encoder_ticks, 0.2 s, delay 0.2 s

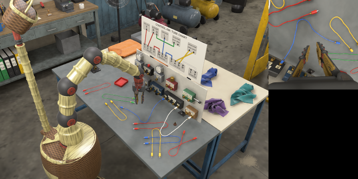R joints 15 11 32 90 5 42 -47, 597 -135 121, 9 4 -100, -47 88 -1, 26. Torso joints 169. Base. Camera -584 -1046 1394, 61 50 -61, 62 -78 -2
2221,2173,2417,3070,2108,2527,1510,26,169,0,0,2048

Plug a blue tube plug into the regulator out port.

2164,2149,2436,3100,2140,2538,1152,26,169,0,0,2048
